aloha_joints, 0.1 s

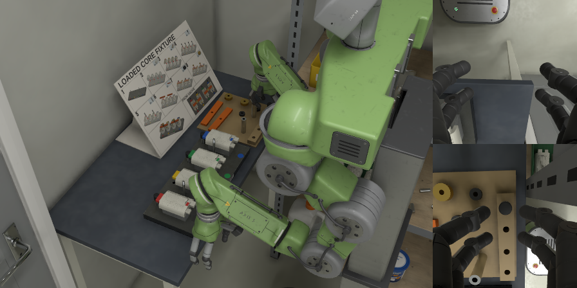R joints 32 -31 71 64 128 118 -73, 383 -444 82, 0 -24 -97, -100 0 0, 32, tips 19 -24 147, 18 24 147, -18 24 147, -18 -24 147. L joints 0 -60 62 107 54 -141 -35, 275 197 103, -1 0 -100, 0 100 0, 80, tips 19 48 146, 18 -48 146, -18 -48 146, -18 48 147. Torso joints 820. Base. Camera -150 957 1355, 33 -63 -70, -89 -45 -2
[-0.006, -1.051, 1.085, 1.866, 0.946, -2.454, -0.612, 0.63, 0.019, 0.048, 0.146, 0.018, -0.048, 0.146, -0.018, -0.048, 0.146, -0.018, 0.048, 0.147, 0.553, -0.539, 1.237, 1.110, 2.241, 2.062, -1.279, 0.26, 0.019, -0.024, 0.147, 0.018, 0.024, 0.147, -0.018, 0.024, 0.147, -0.018, -0.024, 0.147, 0.820, 0.000, 0.000, 0.000]

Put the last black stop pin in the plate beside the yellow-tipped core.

[-0.007, -1.051, 1.086, 1.866, 0.946, -2.454, -0.611, 0.64, 0.019, 0.048, 0.146, 0.018, -0.049, 0.146, -0.018, -0.049, 0.146, -0.018, 0.048, 0.147, 0.557, -0.527, 1.204, 1.107, 2.261, 2.027, -1.259, 0.17, 0.019, -0.018, 0.147, 0.018, 0.018, 0.147, -0.018, 0.018, 0.147, -0.018, -0.018, 0.147, 0.820, 0.000, 0.000, 0.000]
